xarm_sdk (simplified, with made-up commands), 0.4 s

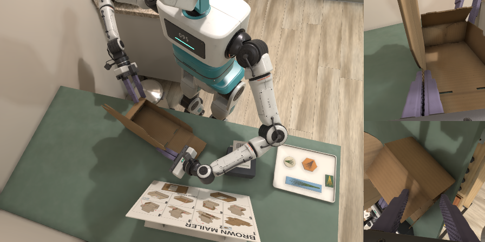R 383 -121 86, 32 70 -63, -70 -27 -66, 60. L 497 125 53, 14 -93 -35, -99 -15 0, 2. Base. Camera 566 469 1023, -22 -34 -91, -67 74 -11
right.set_servo_cartesian([382.7, -120.9, 85.8, -133.7, 23.8, -45.7])
right.set_gripper_position(397)
left.set_servo_cartesian([497.2, 125.3, 52.7, -179.9, -69.8, -81.6])
left.set_gripper_position(16)
base.move(0.0, 0.0, 0.0)

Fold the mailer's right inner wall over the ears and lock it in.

right.set_servo_cartesian([394.8, -112.2, 73.2, -158.4, 13.0, -54.6])
right.set_gripper_position(396)
left.set_servo_cartesian([495.8, 121.5, 51.7, -180.0, -70.0, -81.9])
left.set_gripper_position(3)
base.move(0.1, 0.0, 0.0)
